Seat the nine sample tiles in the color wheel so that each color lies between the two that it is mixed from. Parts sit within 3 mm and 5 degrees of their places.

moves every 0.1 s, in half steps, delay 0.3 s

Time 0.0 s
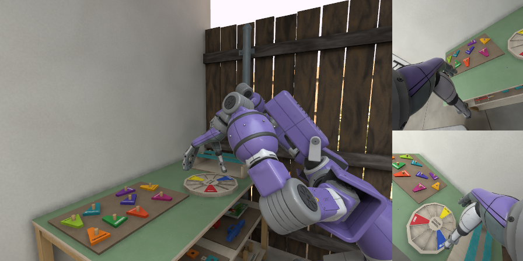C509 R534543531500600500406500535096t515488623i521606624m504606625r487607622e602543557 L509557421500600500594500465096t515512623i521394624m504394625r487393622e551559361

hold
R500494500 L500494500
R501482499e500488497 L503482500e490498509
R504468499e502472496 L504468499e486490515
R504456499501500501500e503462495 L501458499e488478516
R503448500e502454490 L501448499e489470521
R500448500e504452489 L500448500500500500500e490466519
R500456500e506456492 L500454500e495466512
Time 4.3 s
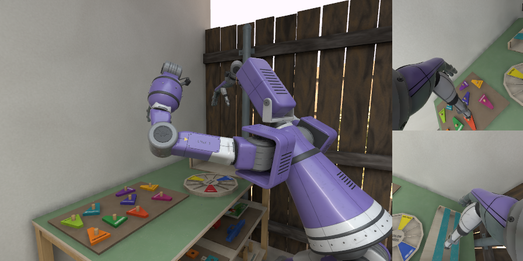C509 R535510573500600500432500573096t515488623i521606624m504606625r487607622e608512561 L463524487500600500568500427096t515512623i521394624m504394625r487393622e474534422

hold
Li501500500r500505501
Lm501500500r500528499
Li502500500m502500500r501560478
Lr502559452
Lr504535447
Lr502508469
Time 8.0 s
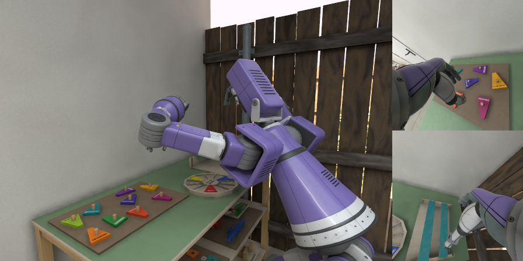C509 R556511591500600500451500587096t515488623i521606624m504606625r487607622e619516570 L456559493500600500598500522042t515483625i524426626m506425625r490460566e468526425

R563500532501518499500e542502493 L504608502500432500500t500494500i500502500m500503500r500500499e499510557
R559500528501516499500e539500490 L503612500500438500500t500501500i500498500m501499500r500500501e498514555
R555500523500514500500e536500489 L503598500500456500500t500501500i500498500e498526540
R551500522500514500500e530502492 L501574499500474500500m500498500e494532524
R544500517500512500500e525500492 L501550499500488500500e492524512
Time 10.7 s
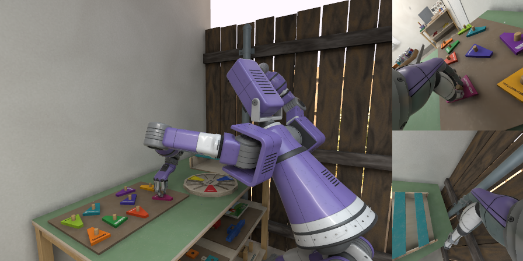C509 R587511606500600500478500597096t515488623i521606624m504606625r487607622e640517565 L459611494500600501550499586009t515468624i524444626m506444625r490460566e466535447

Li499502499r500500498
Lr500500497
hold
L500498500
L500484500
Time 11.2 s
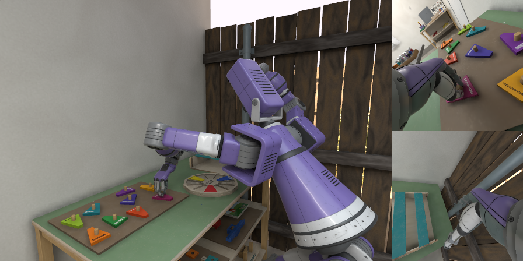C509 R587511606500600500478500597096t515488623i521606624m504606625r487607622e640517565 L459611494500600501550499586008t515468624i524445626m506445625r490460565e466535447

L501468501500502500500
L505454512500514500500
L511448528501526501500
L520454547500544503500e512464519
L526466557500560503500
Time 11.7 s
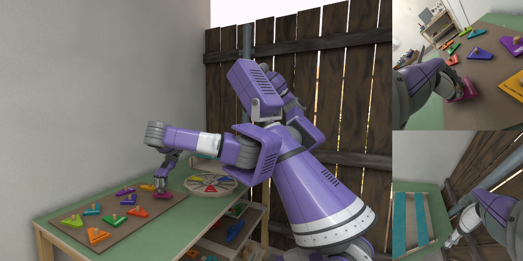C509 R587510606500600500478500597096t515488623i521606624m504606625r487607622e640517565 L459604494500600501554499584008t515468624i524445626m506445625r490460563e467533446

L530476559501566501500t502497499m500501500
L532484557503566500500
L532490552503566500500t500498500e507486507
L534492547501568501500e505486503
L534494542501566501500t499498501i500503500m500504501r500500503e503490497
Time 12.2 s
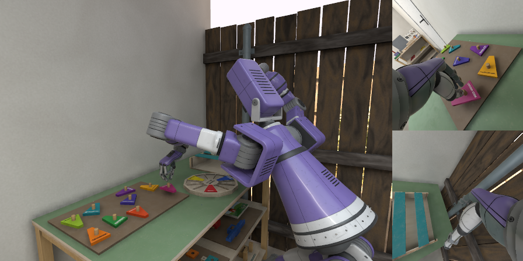C509 R587511606500600500478500597096t515488623i521606624m504606625r487607622e640517565 L465596507499600502586500551005t515466624i524447626m506445625r490460563e469527450

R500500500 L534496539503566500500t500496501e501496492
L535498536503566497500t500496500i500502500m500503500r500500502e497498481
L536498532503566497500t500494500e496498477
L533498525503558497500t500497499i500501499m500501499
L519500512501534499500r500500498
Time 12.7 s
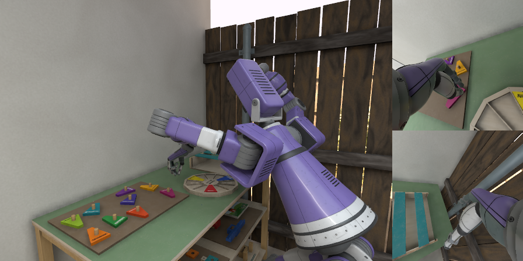C509 R587511606500600500478500597096t515488623i521606624m504606625r487607622e640517565 L475594519500600503600500490000t515463625i524449626m506449626r490460566e470524451

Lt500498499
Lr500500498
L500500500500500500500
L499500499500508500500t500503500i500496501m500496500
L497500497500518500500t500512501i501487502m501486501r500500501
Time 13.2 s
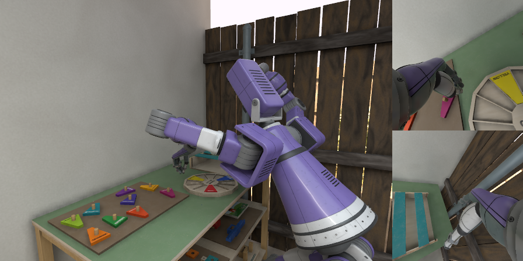C509 R587511606500600500478500597096t515488623i521606624m504606625r487607622e640517565 L480594524502600503591500458000t515460624i524450625m506450625r490460564e469524447

L495502494500528500500t500518500i501482501m500481500r500500502
L491502492500538500500t500517500i500482500
L489504491500552500500i499488499m500489500
L489504488500562500500i499493499m500494500
L488504487500566500500e494532433
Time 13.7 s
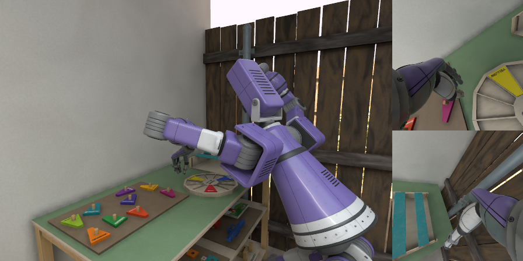C509 R587511606500600500478500597096t515488623i521606624m504606625r487607622e640517565 L480594523502600503582500443022t515472625i525436626m506435625r490460565e468525442

L487504488500568500500e498526440
L487506488499568501500
L487504488500568500500
L487504488500568500500
L487504488501568501500
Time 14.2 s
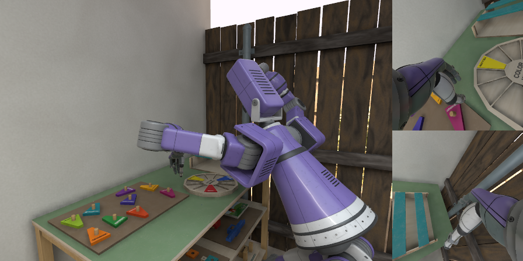C509 R587511606500600500478500597096t515488623i521606624m504606625r487607622e640517565 L477596520503600500537499407039t515480624i524426625m506427625r490460566e466531426

L487504488501568501500
L488504487500570500500
L488506487500570500500
L489506488501568501500e494516529
L488506489501568501500e495510539
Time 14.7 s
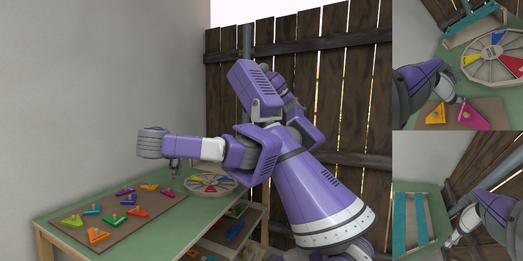C509 R587510606500600500478500597096t515488623i521606624m504606625r487607622e640517565 L473597516502600499475500403039t515480624i524426625m506427625r490460566e466536421

L488504489500570500500e496512546
L489506488500568500500e497512548
L489506488501568501500e498510552
L487506488501568501500e501506555
L487506488499568501500
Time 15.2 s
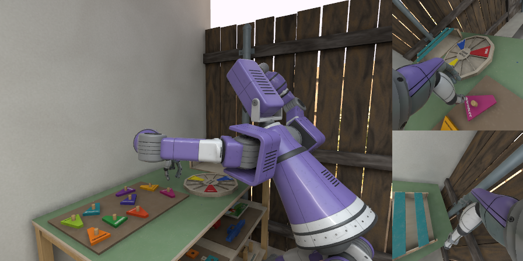C509 R587510606500600500478500597096t515488623i521606624m504606625r487607622e640517565 L470598513501600499422500438039t515480624i524426625m506427625r490460566e464541429

L487508488499568501500
L489510488500566503500
L491508490500558503500e507496547
L491508492499542501500e508490536
L493510495499528501500
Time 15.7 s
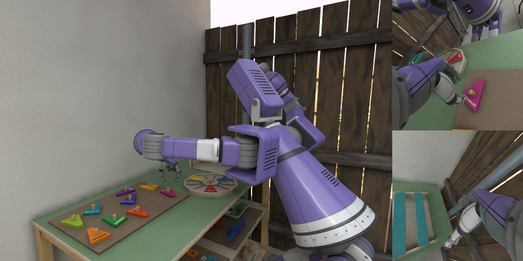C509 R587511606500600500478500597096t515488623i521606624m504606625r487607622e640517565 L466600509500600500400500503039t515480624i524426625m506427625r490460566e465544446

L497514497500514500500
L499512499500506500500
L500506500
hold
L500502500
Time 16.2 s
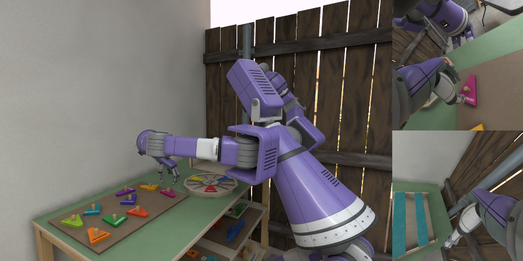C509 R587511606500600500478500597096t515488623i521606624m504606625r487607622e640517565 L465603508501600500403501526039t515480624i524426625m506427625r490460566e466544451

hold
hold
L499498496500496500500
L499498490500490500500
L499498487501488501500
L499498490501490501500
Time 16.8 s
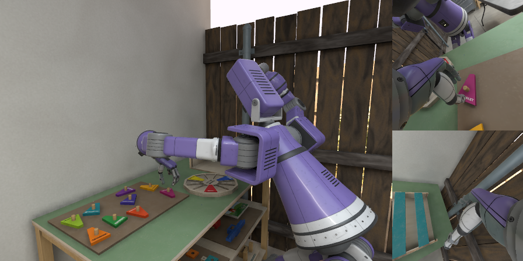C509 R587511606500600500478500597096t515488623i521606624m504606625r487607622e640517565 L465603508500600500403500526039t515480624i524426625m506427625r490460566e466544452

L500498494500494500500
hold
L500500500
hold
hold
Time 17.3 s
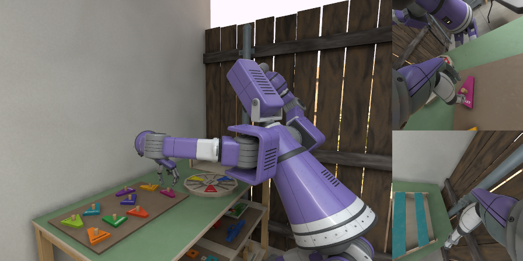C509 R587511606500600500478500597096t515488623i521606624m504606625r487607622e640517565 L465603506500600500402500518039t515480624i524426625m506427625r490460566e465544447

L500516500t500494500i500505500m500505500
L500530500
L500532500m500505500
L501526499t500496500i500505500m500505500
L501518499t500496500m500505500
L500512500t500496500i500504500m500505500
Lt500496500i500505500m500505500
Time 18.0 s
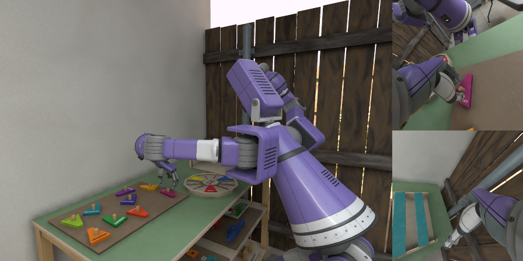C509 R587511606500600500478500597096t515488623i521606624m504606625r487607622e640517565 L465608506500600500402500518028t515474624i524431625m506432625r490460566e465547447

Lt500496500m500505500
Lt500496500i500505500m500505500
Lt500496500i500505500m500505500
Lt500496500i500505500m500505500
Lt500496500i500505500m500505500
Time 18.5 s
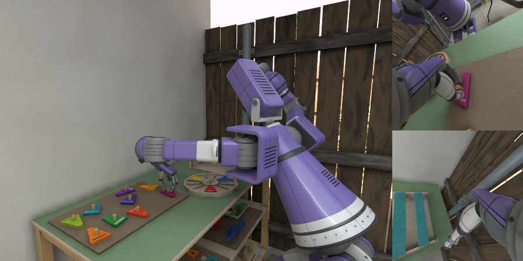C509 R587511606500600500478500597096t515488623i521606624m504606625r487607622e640517565 L465610505500600500402500518016t515469624i524438625m506439625r490460566e465548447

Lt500501500i500505500m500500499
Li500506500m500499499
Lt500495499i499501500m500503499
Li499500499r500500499
Li499498499r500500498
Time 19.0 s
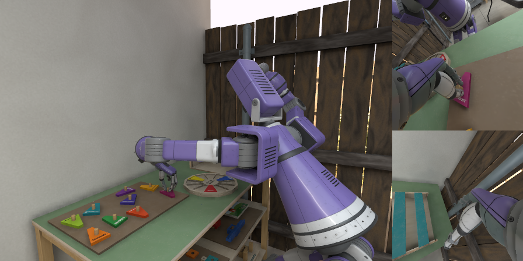C509 R587511606500600500478500597096t515488623i521606624m504606625r487607622e640517565 L465610505500600500402500518009t515467625i524444626m506443626r490460566e465548447

Li500500499
L500498500
L500486500r500500499e500484503
L501468501499498499500
L509452513500488500500
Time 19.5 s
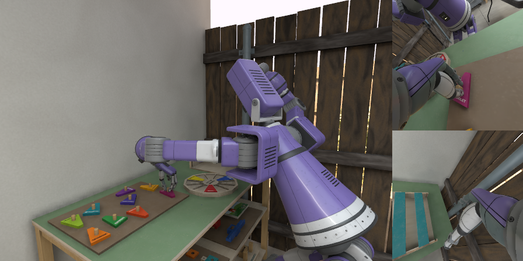C509 R587511606500600500478500597096t515488623i521606624m504606625r487607622e640517565 L465610505500600500402500518008t515466625i524444625m507443626r490460564e465548447

L518446527501472501500
L530454540500454503500
L539466551501440501500
L542478551501434501500e499478474
L545484548501432501500
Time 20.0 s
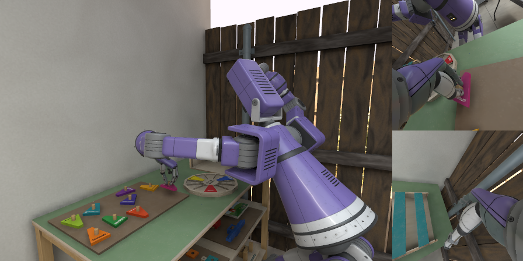C509 R587511606500600500478500597096t515488623i521606624m504606625r487607622e640517565 L467601508499600500400499508007t516466625i524444625m507443626r490460563e465543446

L546488542503432503500
L547492538503432503500
L546494531503434503500e504466480
L546498528501434504500
L548498524500432503500
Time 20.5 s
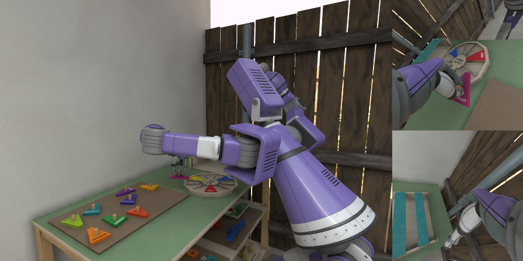C509 R587511606500600500478500597096t515488623i521606624m504606625r487607622e640517565 L478595521497600499413497450007t516466625i524444625m507443626r490460563e465538440

L548498519500434503500
L547500511500438503500
L546500507500440503500e513464521
L548500503499438501500e503498524
L548500500499434501500e501514537
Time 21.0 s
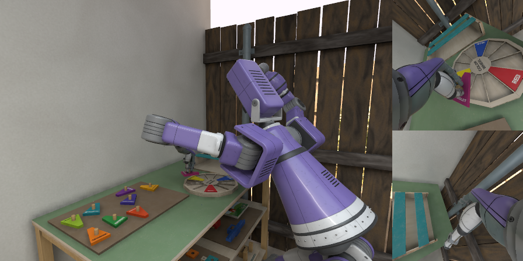C509 R587510606500600500478500597096t515488623i521606624m504606625r487607622e640517565 L491594528494600496459494409007t516466625i524444625m507443626r490460563e467526439

L550500496500432503500
L550500493500432503500
L552502486499432501500
L552502481499430501500e535476579
L554504474496430501500e545474583
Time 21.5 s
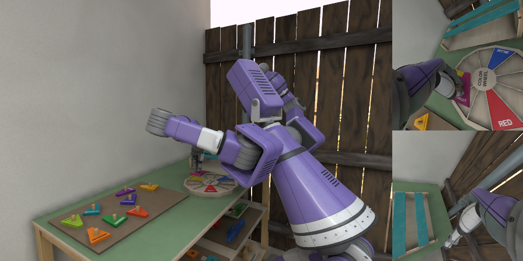C509 R587511606500600500478500597096t515488623i521606624m504606625r487607622e640517565 L504594528495600491517492402007t516466625i524444625m507443626r490460563e470522448

L554506471496434501500e547480581
L556510464497432500500e550488578
L555512459496432498500e551496573
L545518460494442500500
L537522467496454498500
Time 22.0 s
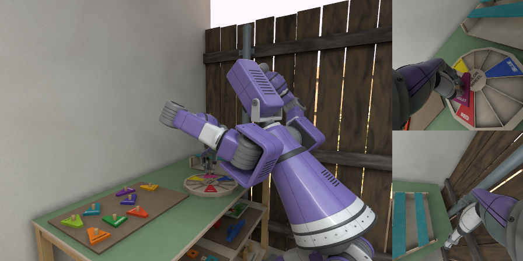C509 R587511606500600500478500597096t515488623i521606624m504606625r487607622e640517565 L518595522501599489572492431007t516466625i524444625m507443626r490460563e480517468

L523526477496470498500
L511526488
L503520497499496499500
L500510500
L500504500
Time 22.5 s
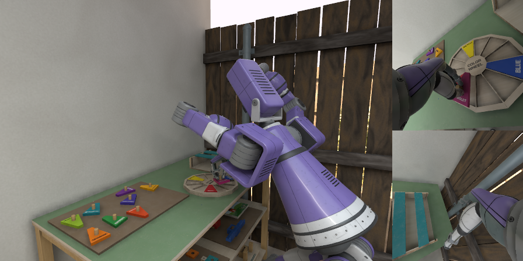C509 R587511606500600500478500597096t515488623i521606624m504606625r487607622e640517565 L529600513507599488595490472007t516466625i524444625m507443626r490460563e489519483

hold
hold
L501502501500504503500
L501504501501508507500
L503504500501510507500
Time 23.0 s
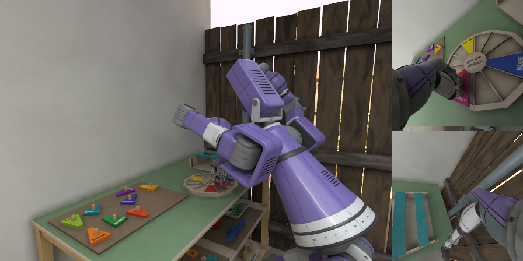C509 R587511606500600500478500597096t515488623i521606624m504606625r487607622e640517565 L530603513508599488596489473007t516466625i524444625m507443626r490460563e489520484

L503504500501508507500
L501508499501506504500
L501512499
L500514500
L499514501
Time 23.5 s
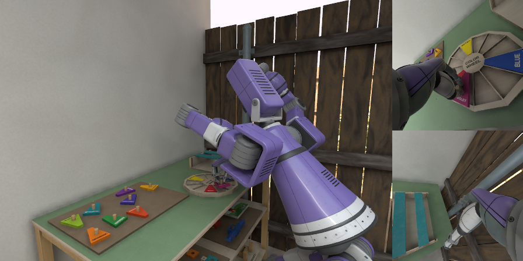C509 R587511606500600500478500597096t515488623i521606624m504606625r487607622e640517565 L530604513501599488594495467007t516466625i524444625m507443626r490460563e492520486

L497510505
L497504508
L497502505
L498504504503500503500
L500506500508500506500
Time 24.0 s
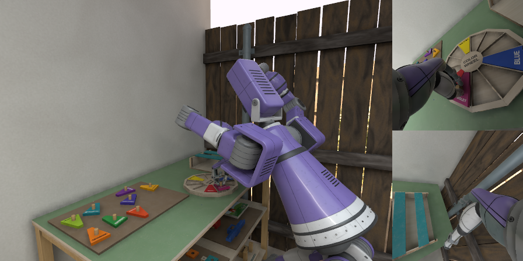C509 R587511606500600500478500597096t515488623i521606624m504606625r487607622e640517565 L530607514501599488594495466007t516466625i524444625m507443626r490460563e492523487

L502510496514500507500e512496511
L503510495514500507500
L503508495510500505500
L502504496505500503500
hold
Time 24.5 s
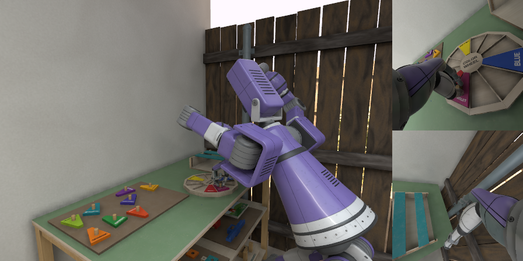C509 R587510606500600500478500597096t515488623i521606624m504606625r487607622e640517565 L530609514497600497594502466007t516466625i524444625m507443626r490460563e494523490

hold
Lt499497499
L500496500t500499500i500501500m500501500
L500494500t500501500i500499500m500499500
L500492500t500501500i500498500m500498500
L500486500t500502500i500497500m500498500
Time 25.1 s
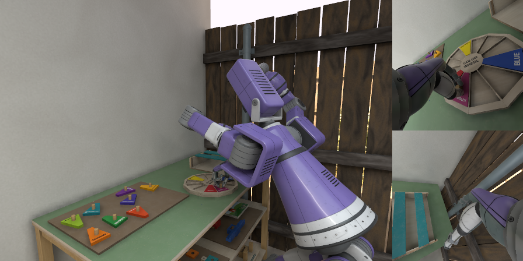C509 R587511606500600500478500597096t515488623i521606624m504606625r487607622e640517565 L530609514495600499594504466007t516466625i524444625m507443626r490460563e495523491

L497476500500498500500t500503500i500497500m500497500
L483462502500490500500t500505500i500494500m500493500
L460454503500482500500t500509499i500490500m500489499r500500502
L425460505501466499500t500511499i500487500m500487499
L395474508500452497500r500500502e450488435
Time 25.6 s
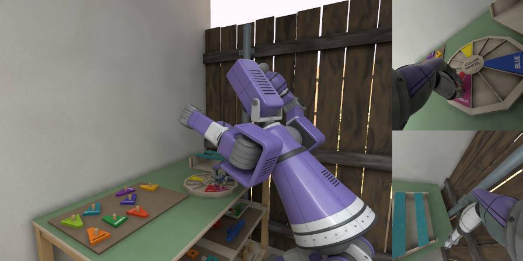C509 R587511606500600500478500597096t515488623i521606624m504606625r487607622e640517565 L529606514495600499594504467013t516468625i524441625m507441627r490460563e495521489

L380486510500444497500t500504500e454498439
L379494511500442500500r500500501
L380498510500444500500
L378500510501444499500
L376500508503444500500
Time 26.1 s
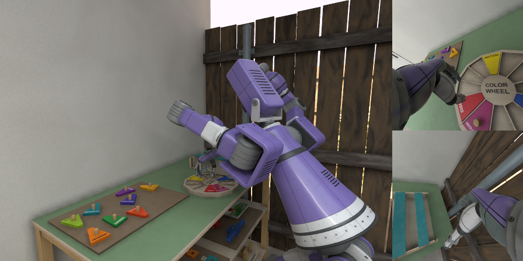C509 R587511606500600500478500597096t515488623i521606624m504606625r487607622e640517565 L505597516498600498600502506039t515480624i524427625m507426626r490460565e482517472

L378500510501444501500e488516489
L380502510501444501500
L379502511501444501500
L380504510501444501500
L385508509503446503500
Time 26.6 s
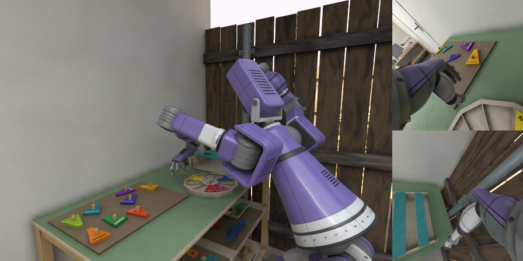C509 R587510606500600500478500597096t515488623i521606624m504606625r487607622e640517565 L475597518500600498586501552039t515480625i524427625m507426626r490460566e476522466

L403514508503454503500
L430518508503468503500
L463520506500484503500
L484522503500494503500
L497516503
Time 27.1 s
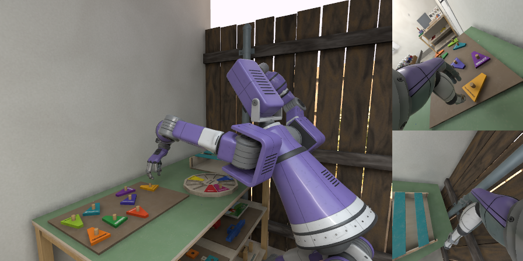C509 R587511606500600500478500597096t515488623i521606624m504606625r487607622e640517565 L443599521501600500547500588039t515480625i524427625m507426626r490460566e478535475

L500508503501500501500
hold
hold
hold
L501514501t500494500i500505500m500506500
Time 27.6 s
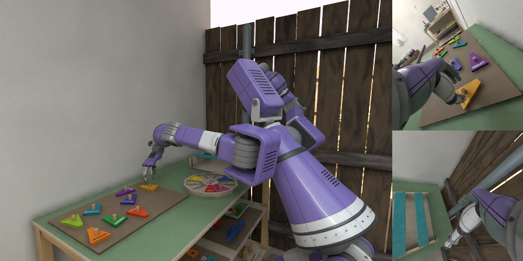C509 R587511606500600500478500597096t515488623i521606624m504606625r487607622e640517565 L439603521500600500542500591039t515480625i524427625m507426626r490460566e479538478

L501528501
L501532501i500505500
L500526503t499495500i500505500m500506500
L501518501t499496500i500505500m500506500e505502506
L500512500t500495500i500505500m500506500e503502503
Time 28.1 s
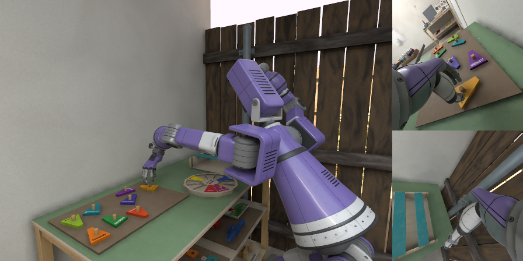C509 R587511606500600500478500597096t515488623i521606624m504606625r487607622e640517565 L439608522500600500542500591028t516474625i524432625m507431626r490460566e479541478

Lt500495500i500505500m500506500
Lt500495500i500505500m500506500
L500500500t500495500i500505500m500506500
Lt500495500i500505500m500506500
Lt500495500i500505500m500501500
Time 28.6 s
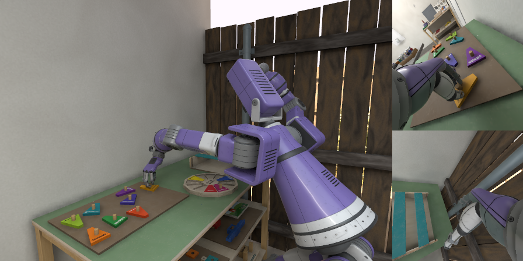C509 R587511606500600500478500597096t515488623i521606624m504606625r487607622e640517565 L439610522500600500542500591015t515468625i524438625m507439626r490460566e479542479

Lt500498499i499502500m500502499
Lt500496498i499501499m499503498r500500499
Lr500500498
hold
Lr500500498
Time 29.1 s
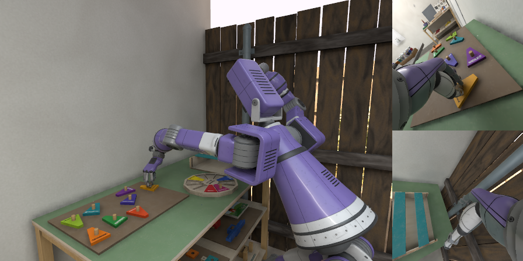C509 R587511606500600500478500597096t515488623i521606624m504606625r487607622e640517565 L439610522500600500542500591008t515466625i524443626m507443626r490460566e479542479

hold
hold
L500484500
L503466500500502500500
L508452503500512500500
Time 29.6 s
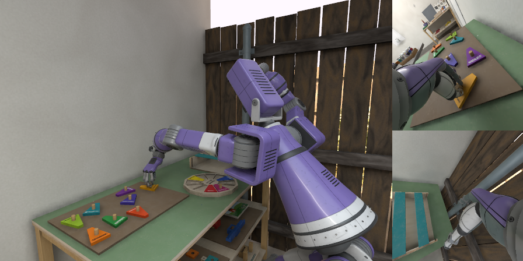C509 R587511606500600500478500597096t515488623i521606624m504606625r487607622e640517565 L439611522500600500542500591007t515465624i524442625m506444626r490460563e479542479

L517448504500526500500
L528456507499546499500e489444467
L536468511497560497500e491446463
L539478511497564497500e490458461
L542484511499566496500e490464461
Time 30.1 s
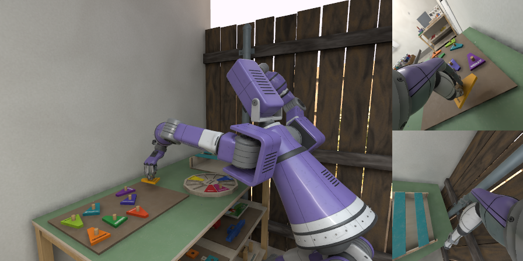C509 R587511606500600500478500597096t515488623i521606624m504606625r487607622e640517565 L443599523500600500560500580007t515465624i524442625m506444626r490460563e477532473

L542490511499566496500
L542492511497566497500t499497500e487486461
L540494512499564499500e483500459
L540496512499564499500
L541498510499564499500
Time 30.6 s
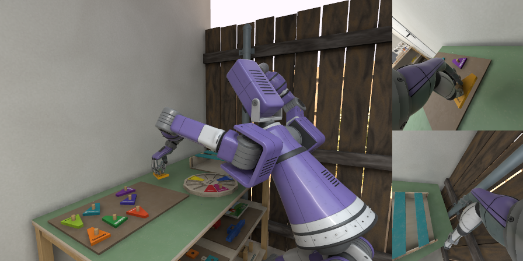C509 R587511606500600500478500597096t515488623i521606624m504606625r487607622e640517565 L453595525502600497593499536007t515465624i524442625m506444626r490460563e475524465

L542498511497566500500
L540498512497564500500e495492473
L540500512499564499500e493494468
L542500511499564499500e491504468
L542500511497564500500e485522468
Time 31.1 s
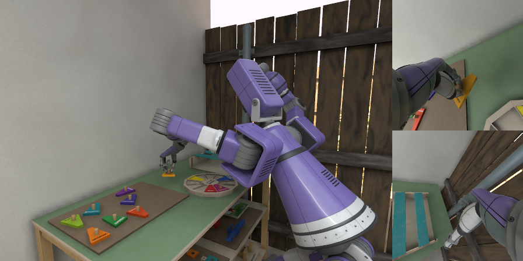C509 R587511606500600500478500597096t515488623i521606624m504606625r487607622e640517565 L464594528499600494597499475008t515465625i524442625m506444626r490460563e471523455

L541502510497564500500
L541504510499566501500
L542502511500566500500
L542504511500566500500
L541506510499564501500e498502489
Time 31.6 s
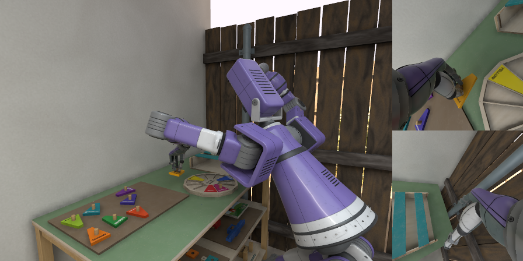C509 R587511606500600500478500597096t515488623i521606624m504606625r487607622e640517565 L476595532494600494560499420008t515465625i524442625m506444626r490460563e468526446

L542508511499566501500e500500497
L542510511499566501500e500504503
L539514508499564501500e498510504
L532518506501554501500e498512507
L525524507501540501500
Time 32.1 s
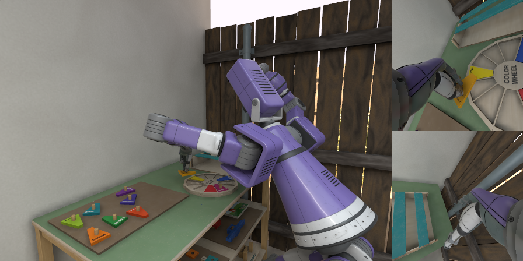C509 R587511606500600500478500597096t515488623i521606624m504606625r487607622e640517565 L487596535490599497508498400008t515465625i524442625m506444626r490460563e467527444

L514526504500522500500
L506526500499510499500
L500516500
L500508500
L500502500
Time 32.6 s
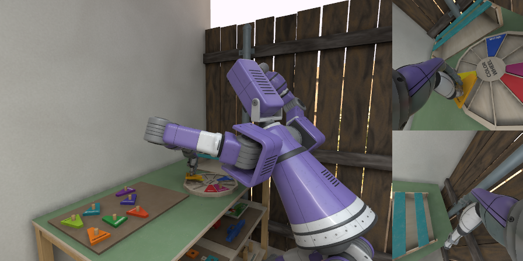C509 R587511606500600500478500597096t515488623i521606624m504606625r487607622e640517565 L493602536488599501470498405008t515465625i524442625m506444626r490460563e467531446

hold
hold
L497508500496502501500
L494514500493506501500
L497516500
L501516501
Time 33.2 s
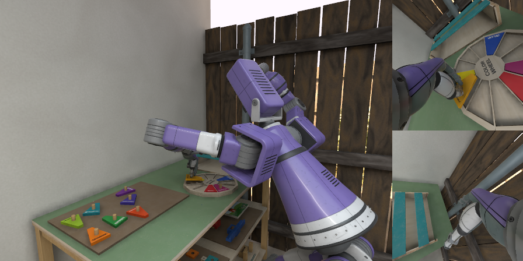C509 R587511606500600500478500597096t515488623i521606624m504606625r487607622e640517565 L493604536489599501470497405008t515465625i524442625m506444626r490460563e467532447

L506512500
L507506499
L507502499
L506502500499500499500
L500506500498500491500
